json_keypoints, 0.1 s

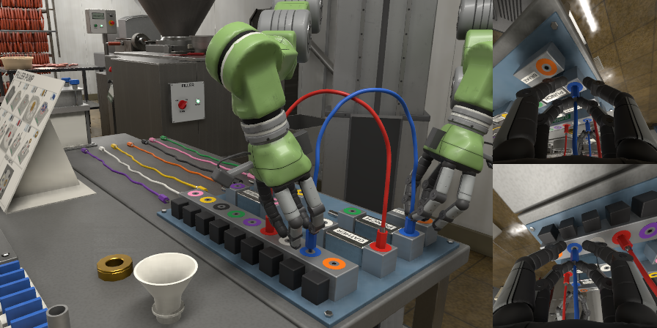R 578 -131 89, -17 28 -94, -82 -57 -3, 22, tips 18 -20 146, 18 19 146, -18 9 147, -18 -10 147. L 454 57 79, 15 -33 -93, 94 34 4, 22, tips 18 19 147, 18 -19 146, -18 -8 146, -18 11 147. Base. Camera 1145 -72 355, -93 -23 -29, -24 97 0
{"right": {"points": [598.5, -165.5, 202.3, 595.7, -119.3, 89.6, 561.0, -143.5, 88.4], "thumb": [18.4, -19.6, 146.5], "index": [18.4, 18.8, 146.4], "middle": [-18.4, 8.9, 146.7], "ring": [-18.4, -9.9, 146.8]}, "left": {"points": [435.6, 96.2, 191.1, 473.8, 63.7, 80.1, 434.3, 49.4, 78.6], "thumb": [18.4, 19.0, 146.5], "index": [18.4, -19.0, 146.4], "middle": [-18.4, -8.4, 146.0], "ring": [-18.4, 10.7, 146.6]}, "base": [0.0, 0.0, 0.000]}

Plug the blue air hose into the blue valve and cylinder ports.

{"right": {"points": [598.8, -165.2, 195.9, 595.1, -119.6, 83.0, 560.6, -143.9, 82.2], "index": [18.4, 19.1, 146.5], "middle": [-18.4, -45.0, 92.8], "ring": [-18.4, 44.3, 93.7]}, "left": {"points": [435.6, 95.2, 179.1, 471.7, 65.2, 66.7, 432.1, 50.8, 65.7], "thumb": [18.4, 19.1, 146.5], "index": [18.4, -19.1, 146.4], "middle": [-18.4, 43.5, 94.3], "ring": [-18.4, -43.6, 93.8]}, "base": [-0.1, 0.0, 0.000]}
